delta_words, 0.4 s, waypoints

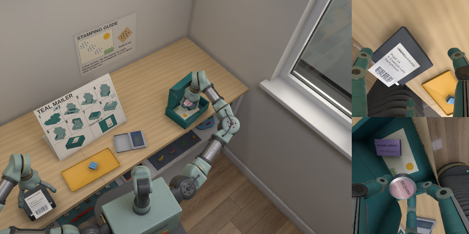R 219 1380 1136, -10 99 8, -13 7 -99, 38, tips 0 -46 147, 14 11 148, -14 11 148. L -472 1385 595, 1 100 0, -52 0 86, 142, tips 0 82 147, 71 -41 147, -71 -41 147. Base. Camera 2360, 9 79 60, 99 -11 0

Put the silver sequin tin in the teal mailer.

R left 9 down 54 away 22 cw 3 close 15t500517497i496490496m504489496 L right 0 tipaway 0t500499500i499500500m500501500 B500500500
